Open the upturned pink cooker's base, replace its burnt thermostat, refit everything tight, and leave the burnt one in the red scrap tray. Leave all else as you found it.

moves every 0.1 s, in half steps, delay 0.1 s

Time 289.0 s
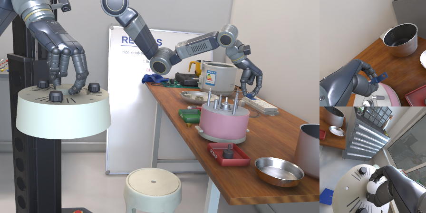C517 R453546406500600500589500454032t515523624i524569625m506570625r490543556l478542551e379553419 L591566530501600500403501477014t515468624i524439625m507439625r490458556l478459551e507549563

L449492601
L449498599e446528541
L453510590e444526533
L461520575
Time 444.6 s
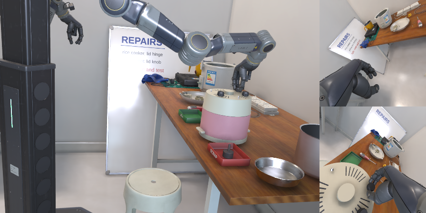C517 R591570562500600501484499599021t515529624i524565625m507566625r490540565l479539559e531528503 L393544642500600500440500420023t515472624i524434626m507434625r490460566l478461560e354561596

R498498498498510498500t501516495i498490497m500491497r500500497
R498498498498532498500l501501498
R498498498498560500500r500500497l500501498e469542458
R498498498500584500500l500500498
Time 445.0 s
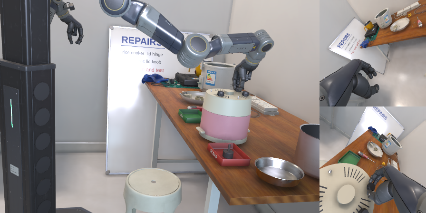C517 R591570562500600500494500600018t515531624i524565625m506564625r491540561l479540555e529531501 L393544643500600500440500420023t515472624i524434626m507434625r490460566l478461560e354561596

R496498499500598500500m499492497r500500497l500500498e449564473
R496498499500604500500e451562499
R498498498500606500500t502515495r499501498l500501498
R498498498500606500500
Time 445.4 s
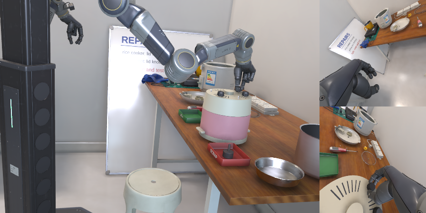C517 R591570562500600500560500580018t515531623i524565625m506565625r491540558l479540553e519544495 L393544642500600500440500420023t515472624i524434626m507434625r490460566l478461560e354561596

R498498498500606500500
R498500498500608500500r500502499l500501499
R498498498498610500500
R500498498498610500500e528472575
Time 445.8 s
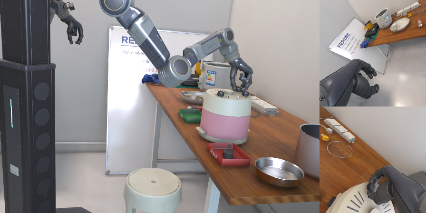C517 R591570562500600501599500514018t515531623i524565625m506564625r490541557l478541551e516549503 L393544643500600500440500420023t515472624i524434626m507434625r490460566l478461560e354561596

R500498498498610500500
R500498498498610500500
R498498498500606500500
R498498498500588498500
